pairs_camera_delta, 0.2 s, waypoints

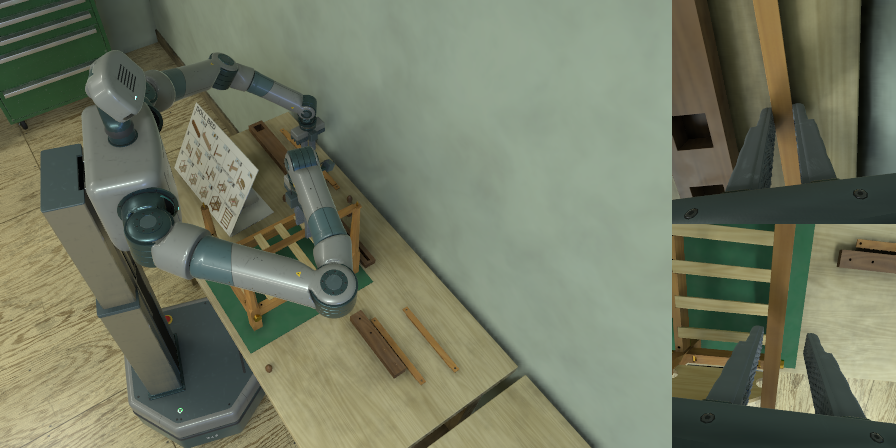R -87 8 1586, -2 61 80, 52 68 -51, 42. L -109 -272 2281, -1 60 80, 80 -47 37, 19. Base. Camera 2448, 2 -60 -80

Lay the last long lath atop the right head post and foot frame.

R: position x=+24 y=+34 z=-18 rotation rx=-0.2 ry=+5.8 rz=+7.0 | L: position x=-6 y=-18 z=-51 rotation rx=-0.2 ry=+3.3 rz=+4.5 grip=-19 | base forward=+0 left=+0 turn_left=+0.0
